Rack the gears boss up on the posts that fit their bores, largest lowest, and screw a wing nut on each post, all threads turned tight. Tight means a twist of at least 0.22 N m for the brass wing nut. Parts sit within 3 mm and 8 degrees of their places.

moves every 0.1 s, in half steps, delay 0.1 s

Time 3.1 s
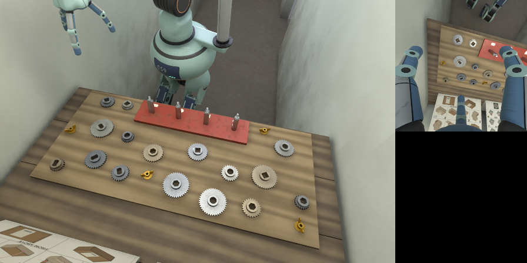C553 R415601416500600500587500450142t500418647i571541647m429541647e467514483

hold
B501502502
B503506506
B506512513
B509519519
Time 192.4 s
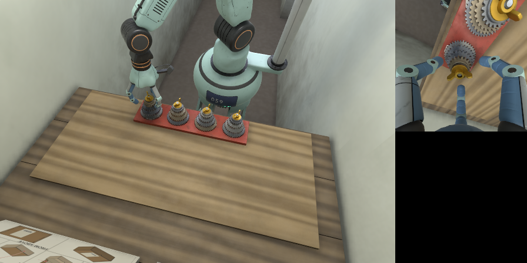C553 R457654403500600500476500403074t500455647i540523647m461522647e514531432

R499484488
R502486482
R506490477
R511496475
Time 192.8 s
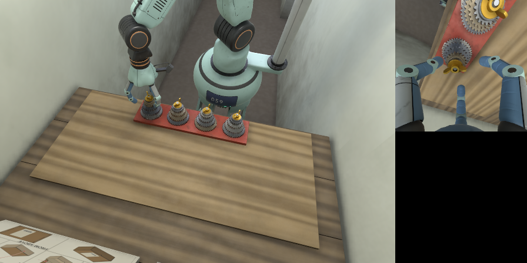C553 R458651399500600500476501403074t500455647i540523647m461522647e516531432

R513500471
R511500469
R500500462
R486500456
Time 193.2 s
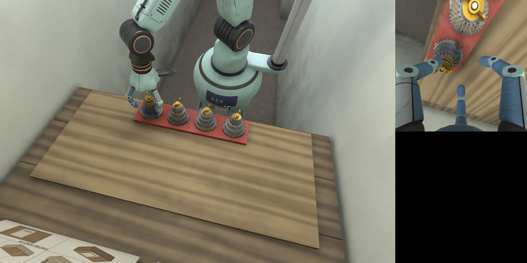C553 R459651393500600501476501403074t500455647i540523647m461522647e515532430

R467500468
R455500487
R452500513498500502500t500503500
R462502534
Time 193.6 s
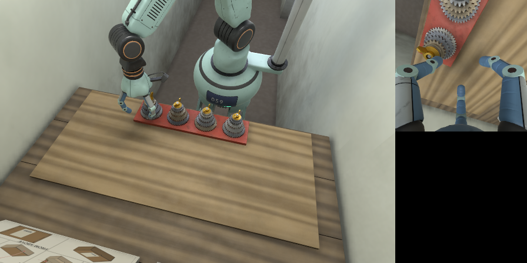C553 R452651390500600500475500403074t500456647i540523647m461522647e510534427

R489502545
R513502546t500498500
R533500532
R547500513t500496500
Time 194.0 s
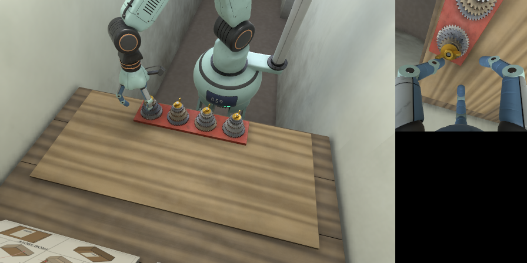C553 R454652398500600500476500403073t500457647i540523647m461522647e512532431

R544500486
R534500465t500497500
R511502455
R487502454
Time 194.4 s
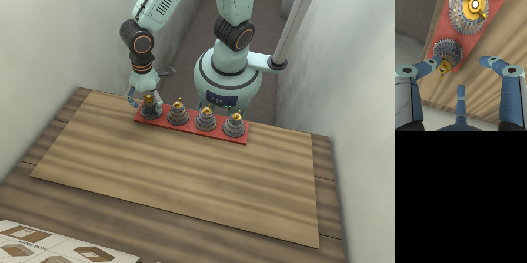C553 R459652393500600500476500403077t500451647i540523647m461522647e515532430

R465500468t500503500
R453500489t500505500
R452500515t500505500
R462502536
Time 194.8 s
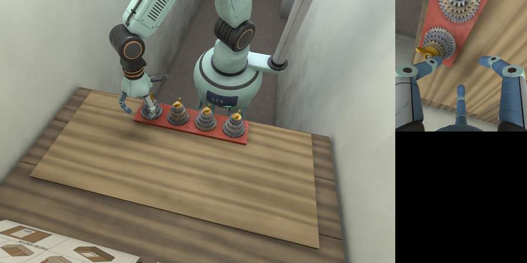C553 R452652390500600500475500403074t500456647i540523647m461522647e510535427

R489500545t500501500
R516500544t500499500
R535500530t500497500
R545502511t500496500
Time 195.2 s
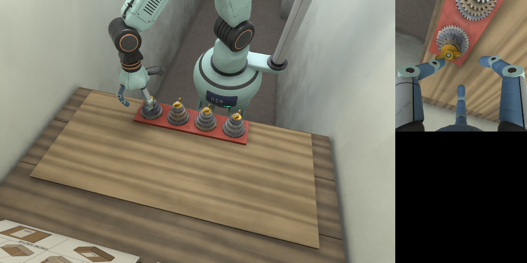C553 R453652398500600500475500403072t500458646i540523647m461522647e512532431

R544502486t500496500
R532500465t500497500
R509500455
R485500454
